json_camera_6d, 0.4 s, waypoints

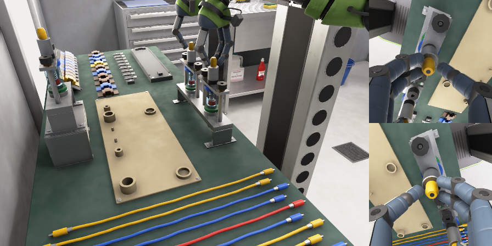R 20 -252 871, 2 85 53, 99 -7 8, 18, tips 0 -19 145, 12 17 146, -12 16 147. L 76 -172 741, 2 84 54, -82 32 -48, 18, tips 0 18 145, 12 -17 147, -12 -17 147. Base. Camera 478, -2 -85 -53
{"right": {"position": [0.020, -0.252, 0.871], "rotation": [-0.101, -0.523, 0.846, 0.995, -0.069, 0.076], "gripper": 0.018, "thumb": [0.000, -0.019, 0.145], "index": [0.012, 0.017, 0.146], "middle": [-0.012, 0.016, 0.147]}, "left": {"position": [0.076, -0.172, 0.741], "rotation": [0.578, 0.431, -0.693, -0.816, 0.323, -0.479], "gripper": 0.018, "thumb": [0.000, 0.018, 0.145], "index": [0.012, -0.017, 0.147], "middle": [-0.012, -0.017, 0.147]}, "base": [0.000, 0.000, 0.000]}

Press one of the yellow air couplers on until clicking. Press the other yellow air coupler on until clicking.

{"right": {"position": [0.020, -0.252, 0.871], "rotation": [-0.092, -0.531, 0.842, 0.996, -0.062, 0.069], "gripper": 0.034, "thumb": [0.000, -0.026, 0.145], "index": [0.012, 0.025, 0.146], "middle": [-0.012, 0.025, 0.147]}, "left": {"position": [0.077, -0.171, 0.741], "rotation": [0.584, 0.422, -0.693, -0.811, 0.322, -0.488], "gripper": 0.034, "thumb": [0.000, 0.026, 0.145], "index": [0.012, -0.025, 0.147], "middle": [-0.012, -0.025, 0.146]}, "base": [0.000, 0.000, 0.000]}
